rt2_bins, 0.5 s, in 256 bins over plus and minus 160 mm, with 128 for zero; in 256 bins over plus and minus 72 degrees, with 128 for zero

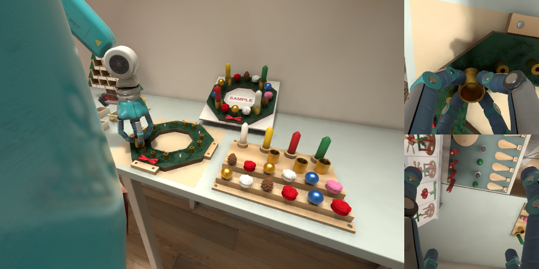R 521 -255 407, 0 0 -100, 0 100 0, 126, tips 0 -73 123, 72 0 123, 0 72 123, -72 0 123. L 208 552 38, -1 1 -100, 3 100 1, 22, tips 0 17 123, 17 0 123, 0 -18 123, -18 0 123. Base. Head 57 31. Camera 126 75 314, 47 72 -51, 83 -55 0

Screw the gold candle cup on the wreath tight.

0 128 128 128 128 128 128 0 128 128 128 128 128 128 128 128 128 128 128 128 128 128 128 127 128 28 241 128 128 128 128 128 128 128 128 128 128 128 128 128 128 128 128 128
